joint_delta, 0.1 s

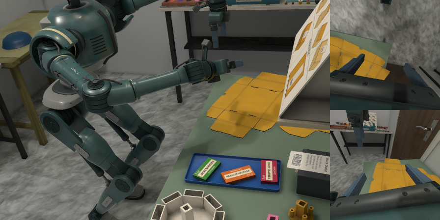R joints 80 35 -83 77 -42 38 -83, 595 -14 916, 23 91 -35, 94 -11 31, 110. L joints 100 40 -90 85 97 -98 46, 519 214 922, 0 0 -100, 0 100 0, 110. Torso joints 268. Base. Camera 907 -1183 1529, -37 76 -53, 92 36 -14

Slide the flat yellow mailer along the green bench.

R566439436458380575425500 B500500500
